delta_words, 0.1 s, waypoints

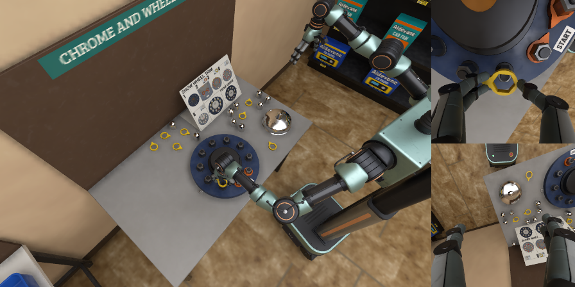R 434 787 955, 0 100 0, -83 0 -56, 126, tips 0 -75 146, 12 74 147, -12 74 147. L 41 1183 454, 0 100 0, 92 0 -40, 46, tips 0 32 145, 12 -31 146, -12 -32 146. Base. Camera 1292, 0 87 50, 100 0 0

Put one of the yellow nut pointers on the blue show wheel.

R right 0 tipaway 0 L right 3 down 17 away 1 ccw 2 close 14t500489498i500509499m500509499 B500500500
